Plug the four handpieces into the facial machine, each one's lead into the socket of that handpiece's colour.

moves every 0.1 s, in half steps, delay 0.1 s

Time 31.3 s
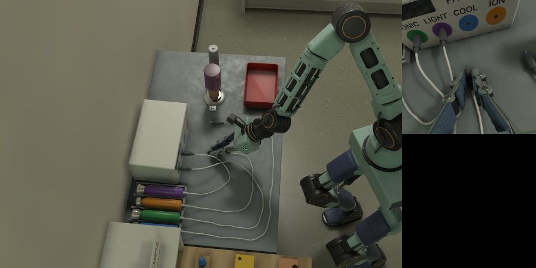C560 R490897458435575508512500599013e586781489

R480454540502502499500
R467466566500504500500
R460482581501504502500
R460496579501504502500
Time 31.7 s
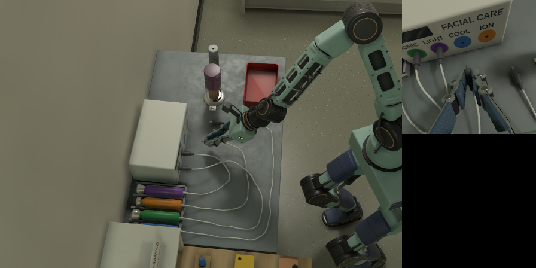C560 R484889468435575509514500599013e590777487

R461502560e490526537
R468502534e487526531
R481502516
hold
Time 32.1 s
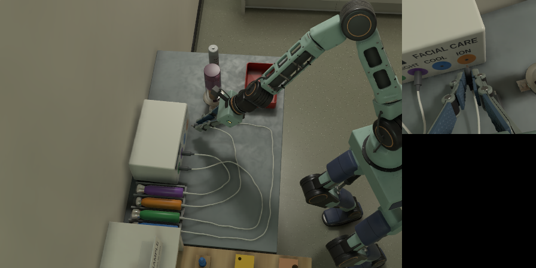C560 R476889479435575510516500599013e588782492

hold
hold
hold
R496500500
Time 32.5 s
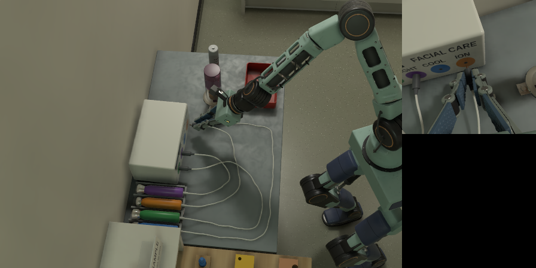C560 R476889479435575510516500599013e588782492

R493500499
R488500499
R488498499
R487498502
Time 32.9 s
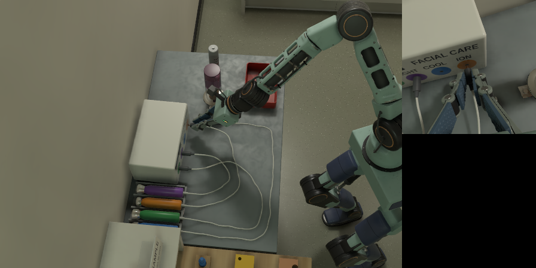C560 R474889479435575510516500599013e587783492

R488498504
R487498502501500502500
R484498504
R481498503500500504500
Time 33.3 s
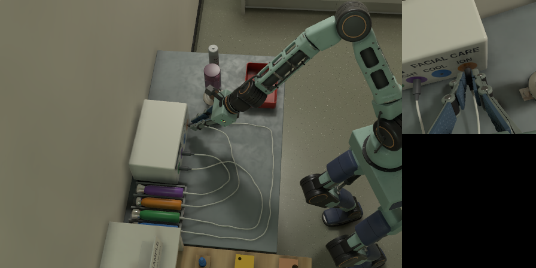C560 R473889479435575511516500599013e586783492

R478496505
R476496506
hold
hold
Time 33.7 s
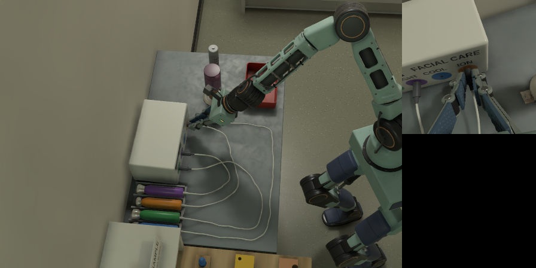C560 R472889480435575510516500599013e585784493

R487496502
R492498502502500504500e502508513
R496500502501500502500e502510517
R500500500500500500500e504508516
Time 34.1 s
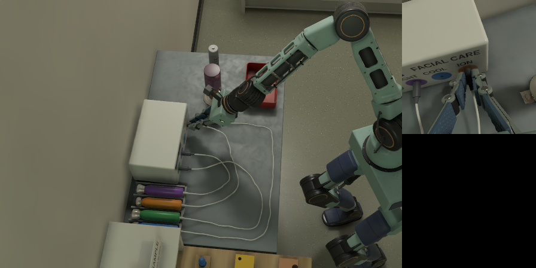C560 R472889480435575511516500599013e585785494

R503500501e504506512
hold
hold
R504500500500500500529
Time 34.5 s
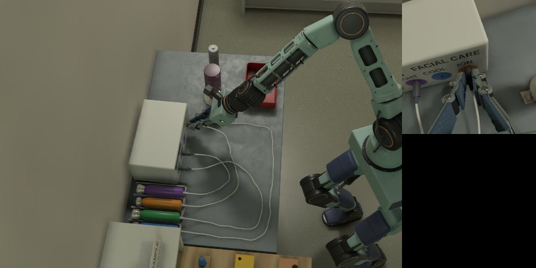C560 R472889480435575510516500599013e586786496

hold
R502500499
hold
hold
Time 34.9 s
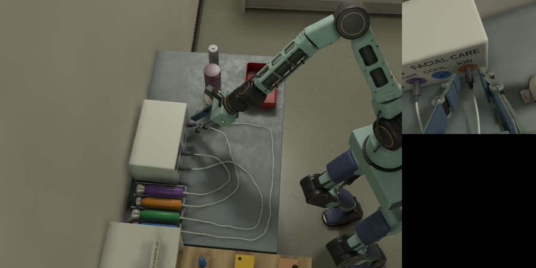C560 R473889479435575510516500599042e586786496

hold
R507492501
R520478499
R540470504500498500500
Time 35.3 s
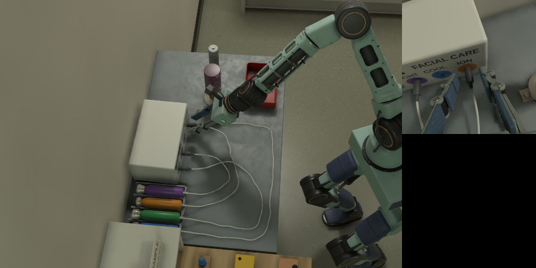C560 R475887480435575510516500599042e588783495

R564474515500496500500
R576488526500496500500
R578506530500496500500
R566520524499496498500
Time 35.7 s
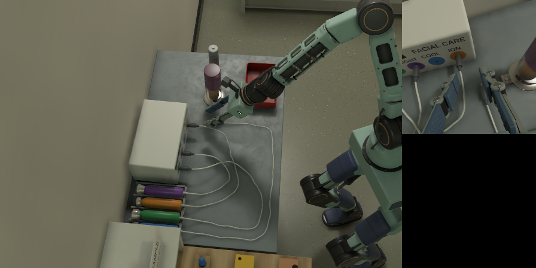C560 R490884484434574509513500599042e603776493

R550522519499496498500
R530516510
R513508503
hold
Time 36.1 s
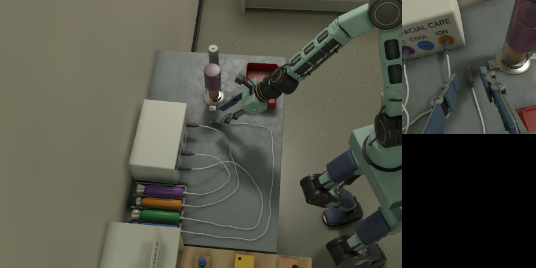C560 R497887487434575507511500599042e608777497

hold
hold
R493514499500500500486e488512515
R487530500e477530534
R484538499
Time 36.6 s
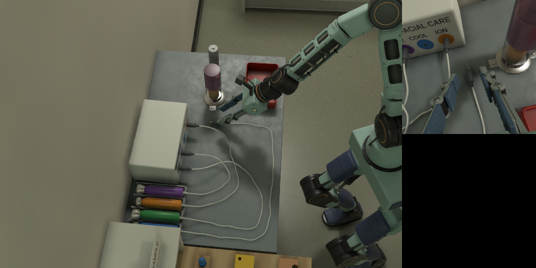C560 R496889487434575507511500599036e605780500

R486536498
R490528498
R494522501
hold
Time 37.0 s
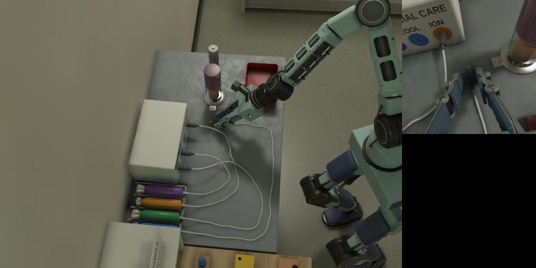C560 R493896487434575507511500599028e601787507

hold
R500500500
R500500500500500500472
hold
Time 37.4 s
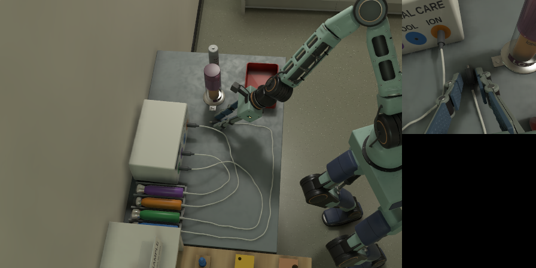C560 R493897487434575507511500599028e601788508

R500500500
hold
hold
hold
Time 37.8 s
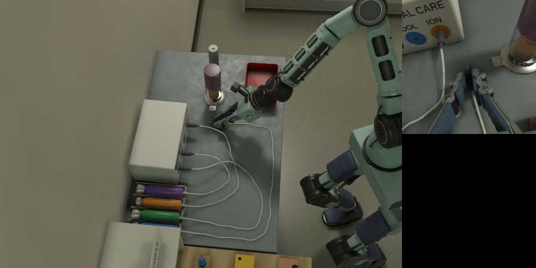C560 R493897487434575507511500599013e601788508

R500488500
R498466501
R489444492500502500500
R477432476
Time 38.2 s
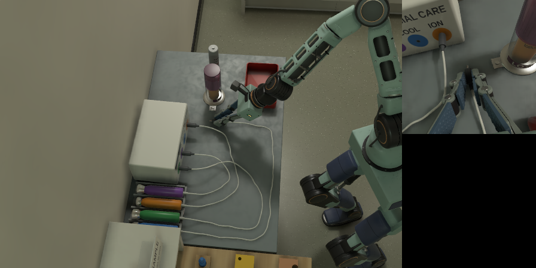C560 R492891486434575508512500599013e603781501

R461442455500504500500
R447470435501506502500
R440498427501506502500e436520490
R444516430500504500500e428530499
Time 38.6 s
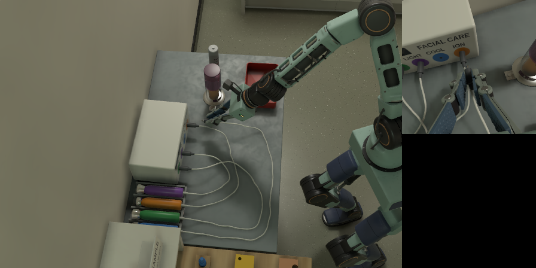C560 R484883475434575510515500599013e594778491

R455522447500502500500e437532503
R465524471
R477518489
R490508498
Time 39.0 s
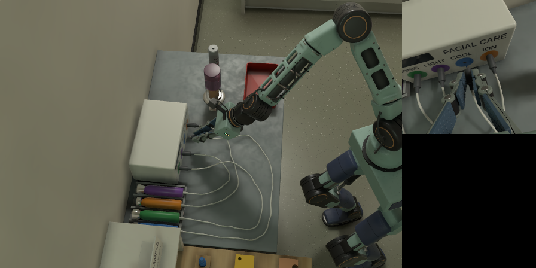C560 R475888466435575511516500599013e583784491

hold
hold
hold
hold
R500502500500498500500
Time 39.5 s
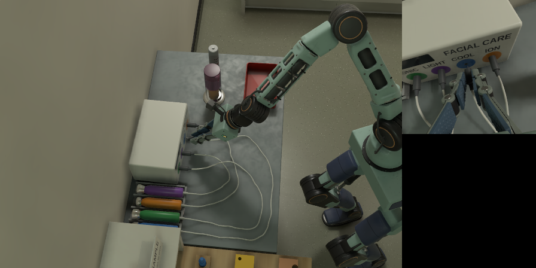C560 R474889466435575511516500599013e583785492

R497504499500496500500
R497504499500496500500
R496502500
R494500501
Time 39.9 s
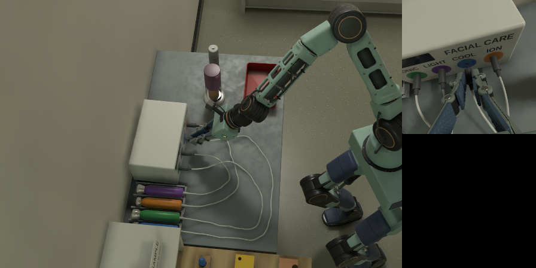C560 R473889466434575509514500599013e582785492

R490498503501500502500
R488498504
R487498502
R486496503
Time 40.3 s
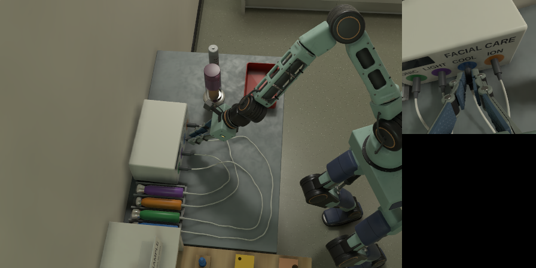C560 R472889466434575510514500599013e581786493

R484496504500500504500
R481496503
R479494504
R481494503
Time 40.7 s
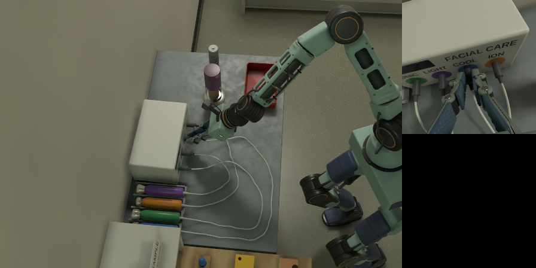C560 R470889466435575509514500599013e580787493

hold
R484496504
R488496504
R494498501502500504500
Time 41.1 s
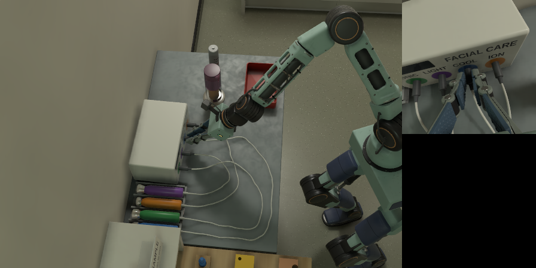C560 R470889466434575509514500599013e581787493

R498498501501500502500
R503500501
R503500501500500500500
hold
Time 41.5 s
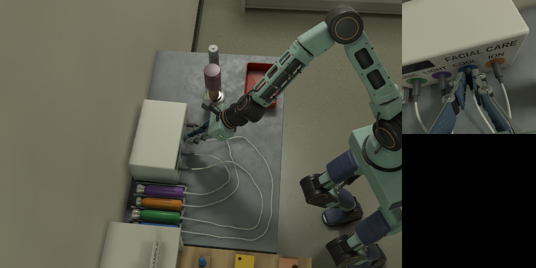C560 R470889466434574509514500599013e581787493

hold
R503500501500500500528
hold
hold
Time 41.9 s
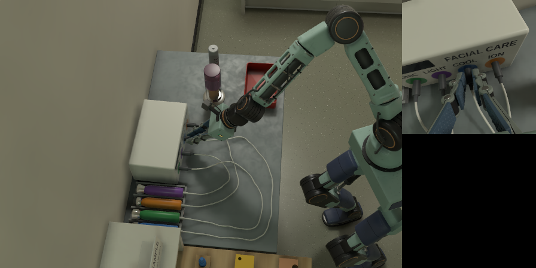C560 R471889466434575509514500599023e581787493

hold
hold
hold
R502498499
R512486496
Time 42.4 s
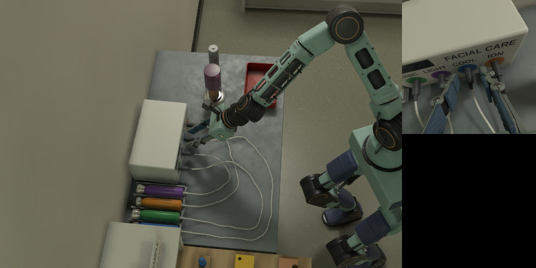C560 R471889466434575509514500599041e581786493

R525468496
R543450492
R555438485
R562434482e580436441
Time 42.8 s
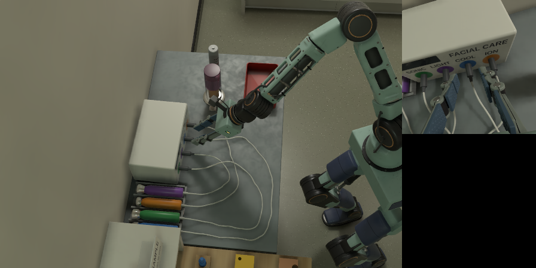C560 R480879464434574509514500599041e592777487

R564440481
R552454483
R534470487
R517486494
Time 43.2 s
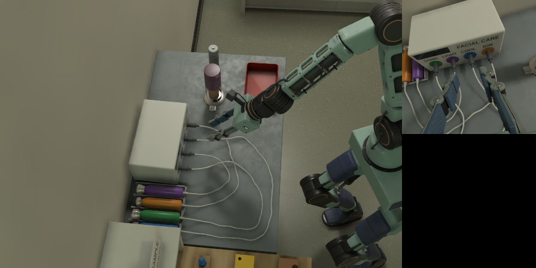C560 R491869461434574510514500599041e607767475

hold
R500500500
hold
hold
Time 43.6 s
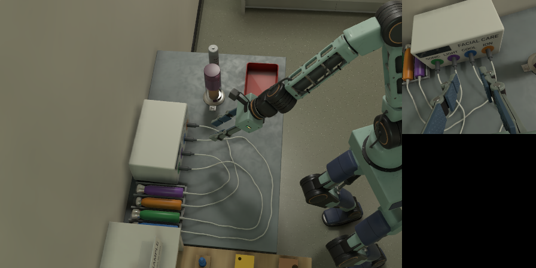C560 R492868461434575509514500599041e608767475

hold
hold
hold
hold
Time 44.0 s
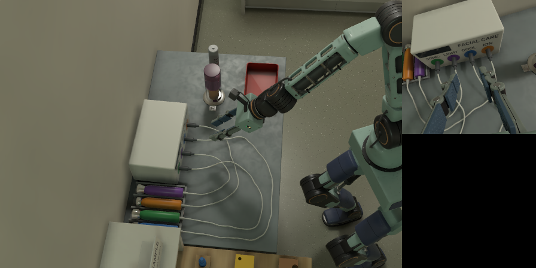C560 R492868461434575509514500599041e608767475

hold
hold
hold
hold
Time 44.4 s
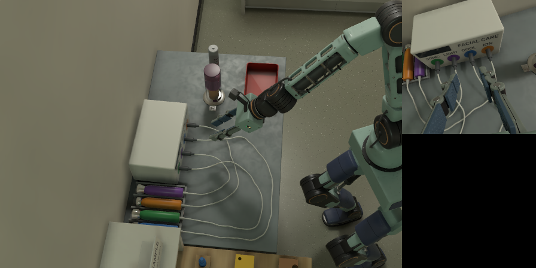C560 R492868461434575509514500599041e608767475

done
